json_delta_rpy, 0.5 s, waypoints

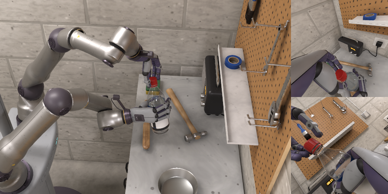R 625 113 162, 66 75 -3, 72 -63 29, 34, tips 13 17 135, 24 71 137, 5 64 137, -14 72 133. L 573 109 275, 18 -25 -95, -38 -91 17, 44, tips 16 -21 137, 25 -81 138, 5 -82 138, -15 -82 134. Camera 643 -985 1313, -6 69 -72, 100 9 0

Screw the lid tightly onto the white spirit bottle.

{"right": {"position": {"x": -0.6, "y": 0.3, "z": 1.3}, "rotation": {"roll": 0.3, "pitch": 0.3, "yaw": 0.0}, "grip": 0.18, "thumb": {"thumb_x": 3.0, "thumb_y": 23.0, "thumb_z": -3.0}, "index": {"index_x": -0.9, "index_y": -15.3, "index_z": -4.4}, "middle": {"middle_x": 0.0, "middle_y": -3.3, "middle_z": -1.3}, "ring": {"ring_x": -0.2, "ring_y": 0.7, "ring_z": 0.0}}, "left": {"position": {"x": -1.8, "y": -2.2, "z": 0.0}, "rotation": {"roll": 1.0, "pitch": -1.3, "yaw": 0.5}, "grip": 0.11, "thumb": {"thumb_x": 3.5, "thumb_y": -35.3, "thumb_z": -10.6}, "index": {"index_x": -1.2, "index_y": 20.3, "index_z": -5.1}, "middle": {"middle_x": 0.0, "middle_y": 11.8, "middle_z": -3.2}, "ring": {"ring_x": 0.2, "ring_y": 7.2, "ring_z": 0.0}}}
